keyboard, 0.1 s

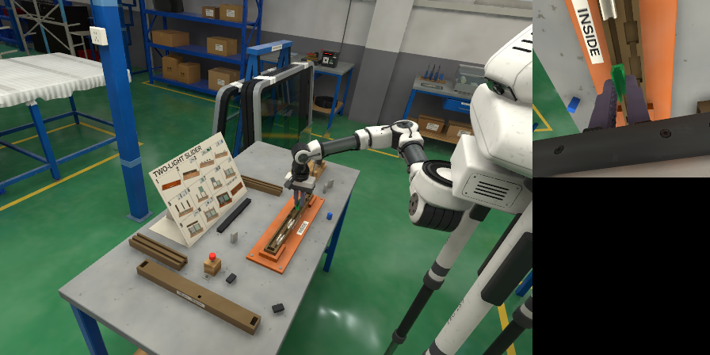R 195 711 974, 11 99 2, -92 10 39, 13. Base. Camera 804, 5 53 85, 100 -9 0

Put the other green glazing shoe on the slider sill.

> a4 f4 w2 e1 l1 x13
